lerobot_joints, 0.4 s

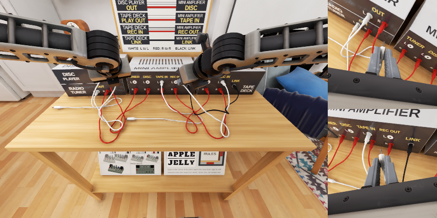R joints 119 38 -115 113 -115 47 65, 533 -77 124, 67 31 -67, 42 -91 0, 11. L joints 119 34 -114 110 -118 81 100, 541 179 129, 68 28 -67, 37 -93 -1, 11. Torso joints 222. Base. Head -1 41. Camera 124 -1 343, 75 -1 -66, -2 -100 0
{"right_j1.pos": 119.1, "right_j2.pos": 38.4, "right_j3.pos": -115.0, "right_j4.pos": 113.1, "right_j5.pos": -114.9, "right_j6.pos": 46.7, "right_j7.pos": 65.1, "right_grip.pos": 10, "left_j1.pos": 118.7, "left_j2.pos": 34.4, "left_j3.pos": -113.9, "left_j4.pos": 110.4, "left_j5.pos": -118.3, "left_j6.pos": 81.5, "left_j7.pos": 100.2, "left_grip.pos": 10, "t1.pos": 221.7, "forward.pos": 0.0, "left.pos": 0.0, "turn_left.pos": 0.0, "pan.pos": -1.0, "tilt.pos": 41.0}

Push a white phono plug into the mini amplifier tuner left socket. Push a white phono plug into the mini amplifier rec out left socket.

{"right_j1.pos": 113.9, "right_j2.pos": 25.6, "right_j3.pos": -115.7, "right_j4.pos": 103.7, "right_j5.pos": -122.7, "right_j6.pos": 58.2, "right_j7.pos": 86.7, "right_grip.pos": 0, "left_j1.pos": 113.1, "left_j2.pos": 31.3, "left_j3.pos": -115.3, "left_j4.pos": 105.4, "left_j5.pos": -124.6, "left_j6.pos": 66.8, "left_j7.pos": 91.8, "left_grip.pos": 0, "t1.pos": 222.2, "forward.pos": 0.1, "left.pos": 0.0, "turn_left.pos": 0.0, "pan.pos": -0.8, "tilt.pos": 40.9}
